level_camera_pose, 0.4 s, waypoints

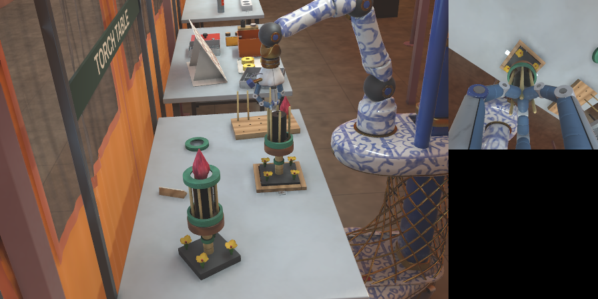R 117 684 1500, -1 100 1, -19 -1 98, 3, tips 0 -13 132, 7 4 132, -7 4 132. Base. Camera 985, -3 49 87, 100 6 0
R529671625499600501481499598003t500500500i500500500m500500500 B500500500

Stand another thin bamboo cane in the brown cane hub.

R529674625499600501481499598001t500504497i494496495m506497495
